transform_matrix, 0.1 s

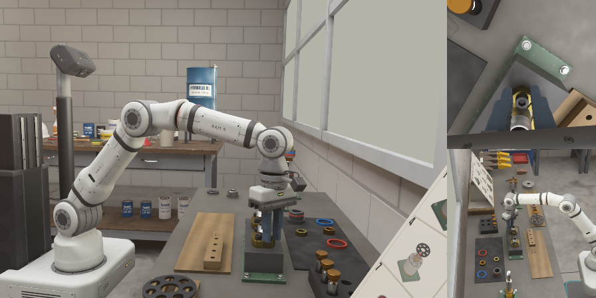R 666 -162 92, 0 0 -100, -73 -69 0, 21. Base. Camera 679 -957 397, -16 98 -13, 99 17 2
matrix: 0.687 -0.727 0.002 0.666 -0.727 -0.687 0.004 -0.162 -0.002 -0.004 -1.000 0.092; gripper: 0.021
base: 0.000 0.000 0.000

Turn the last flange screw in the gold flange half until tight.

matrix: 0.938 -0.347 0.003 0.669 -0.347 -0.938 0.001 -0.159 0.003 -0.002 -1.000 0.091
